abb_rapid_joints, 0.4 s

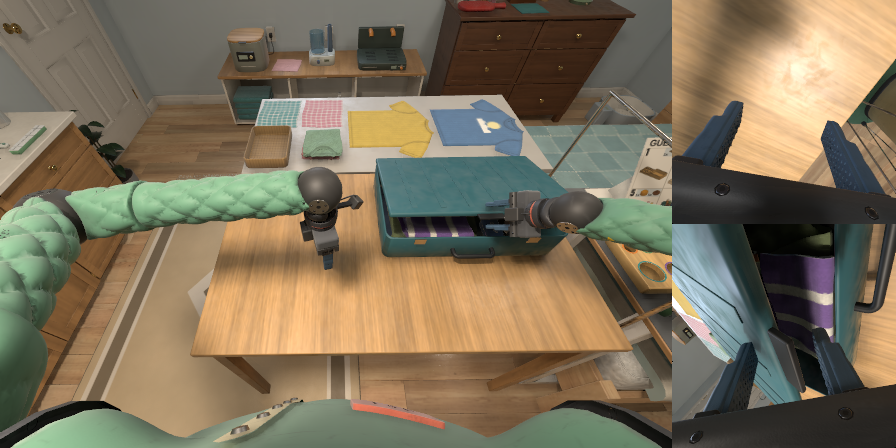R joints 72 83 -103 121 -129 25 -40, 632 -442 1000, 58 34 -74, -79 0 -62, 50. L joints 60 36 -83 128 64 -96 15, 507 15 1022, 0 0 -100, -96 -27 0, 71. Torso joints 867. Base. Head 0 52. Camera 121 -23 1621, 62 1 -79, 0 -100 -1
T_ROB_R: MoveAbsJ [72.3,83.3,-103.3,121.5,-129.3,25.4,-39.7], vmax, fine, tool0;
T_ROB_R: g_MoveTo 50.1;
T_ROB_L: MoveAbsJ [59.9,35.8,-82.7,128.0,64.3,-95.6,14.8], vmax, fine, tool0;
T_ROB_L: g_MoveTo 70.6;
Set_torso [867.0];
Set_base [0.0,0.0,0.0];
Set_head [-0.1,52.0];

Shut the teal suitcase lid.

T_ROB_R: MoveAbsJ [68.5,82.7,-102.8,120.8,-137.8,23.1,-33.5], vmax, fine, tool0;
T_ROB_R: g_MoveTo 53.0;
T_ROB_L: MoveAbsJ [59.9,35.7,-82.7,128.0,64.3,-95.6,14.8], vmax, fine, tool0;
Set_base [0.0,-0.1,0.0];
